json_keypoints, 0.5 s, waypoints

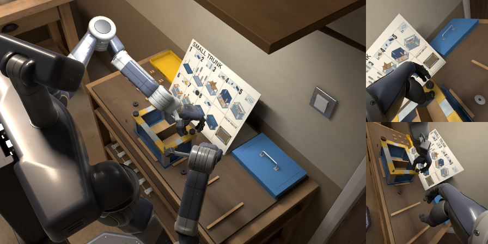R 412 -147 218, 0 0 -100, 77 63 0, 34, tips 15 22 124, 23 71 126, 7 72 125, -10 40 66, -21 39 59. L 517 50 140, -1 0 -100, -97 23 1, 34, tips 15 -22 124, 24 -71 125, 6 -71 125, -10 -39 64, -21 -39 59. Base. Camera -33 -646 1222, 38 53 -76, 81 -59 0
{"right": {"points": [411.8, -147.4, 338.0, 391.2, -164.3, 217.9, 432.8, -130.1, 218.1], "thumb": [14.9, 22.4, 124.1], "index": [23.5, 70.8, 125.7], "middle": [6.8, 71.6, 125.4], "ring": [-9.9, 40.2, 65.8], "little": [-21.1, 39.3, 59.3]}, "left": {"points": [517.7, 50.0, 259.9, 490.8, 56.0, 140.0, 543.2, 43.7, 139.7], "thumb": [15.4, -22.3, 124.4], "index": [23.9, -71.4, 125.3], "middle": [5.9, -71.0, 125.1], "ring": [-9.9, -39.3, 64.0], "little": [-21.3, -38.7, 58.7]}, "base": [0.0, 0.0, 0.000]}

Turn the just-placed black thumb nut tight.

{"right": {"points": [412.1, -148.5, 337.9, 391.6, -165.7, 217.9, 432.6, -131.4, 217.9], "thumb": [15.0, 22.0, 124.9], "ring": [-10.0, 40.2, 65.3], "little": [-21.7, 39.3, 58.6]}, "left": {"points": [516.8, 47.7, 258.3, 497.1, 38.8, 138.4, 536.1, 56.8, 138.3], "thumb": [15.5, -28.5, 124.4], "index": [23.9, -66.4, 125.3], "middle": [5.9, -66.0, 125.1], "ring": [-9.9, -40.3, 66.0], "little": [-20.9, -38.7, 59.1]}}
